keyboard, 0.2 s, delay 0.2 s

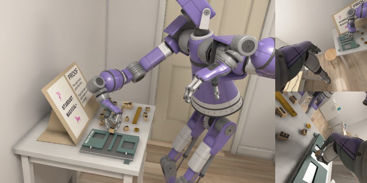R -68 687 1109, -6 93 -37, 99 0 -17, 9, tips 15 30 124, 15 64 125, 6 45 63, -10 43 55. L 258 384 863, 0 100 0, 98 0 20, 96, tips 15 12 123, 21 -106 124, 4 -106 125, -13 -107 122. Base. Camera 747, 3 40 91, 100 -8 0

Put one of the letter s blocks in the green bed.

R> f7 x9
